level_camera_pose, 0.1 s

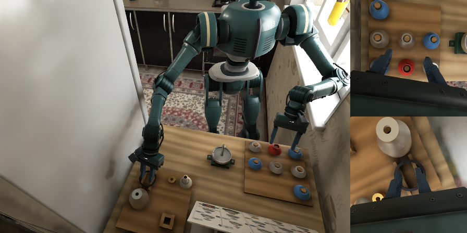R -161 773 387, -20 90 -38, -88 0 47, 30. L 399 703 480, -19 88 -44, -90 1 43, 70. Base. Camera 820, -4 73 68, 100 6 0
R460693347480590462412500547030 L600676370481588456410501543070 B500500500

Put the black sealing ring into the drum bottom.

R460695347480590462412500548030
